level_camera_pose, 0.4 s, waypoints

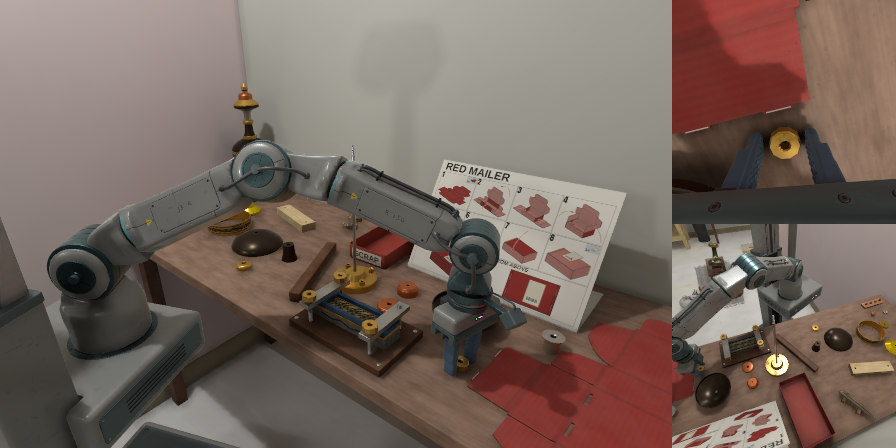R 200 516 569, -1 100 0, -83 -1 -56, 40. Base. Camera 528, -1 40 92, 100 3 0
R550629392499600500417499444040 B500500500

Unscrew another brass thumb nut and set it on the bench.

R550625392499600500417499445040
